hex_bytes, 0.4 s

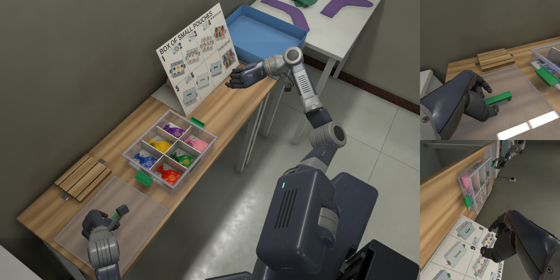R 162 892 966, -64 57 51, -63 0 -78, 25, tips 15 19 125, 15 74 126, 6 44 74, -10 40 66, -21 39 60. L -224 1036 453, 26 86 43, 85 0 -53, 19, tips 15 -23 125, 15 -70 125, 6 -43 75, -10 -40 66, -21 -39 60. Base. Camera 1086, 7 79 60, 100 -9 0

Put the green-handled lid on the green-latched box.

800800800800800800BF78008008008008008008008008008008008008008008007BE80586C800800800CEC800800800800800800800800800800800800800800800800800800
